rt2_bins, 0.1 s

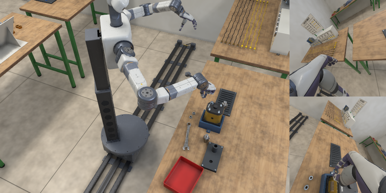R 530 -406 202, -1 -1 -100, 85 52 -1, 5, tips 14 33 124, 16 59 126, 7 45 63, -10 43 56, -22 41 51. L 589 205 298, 0 0 -100, -100 0 0, 96, tips 15 12 123, 21 -106 124, 4 -106 125, -13 -107 122, -28 -104 102. Base. Camera 9 -1438 1372, 9 68 -73, 99 -17 -3

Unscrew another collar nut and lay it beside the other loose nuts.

0 125 135 113 129 128 104 255 128 128 128 128 128 128 128 128 128 128 128 128 128 128 128 128 128 128 128 128 128 0 128 128 128 128 128 128 128 128 128 128 128 128 128 128 128 128 128 128
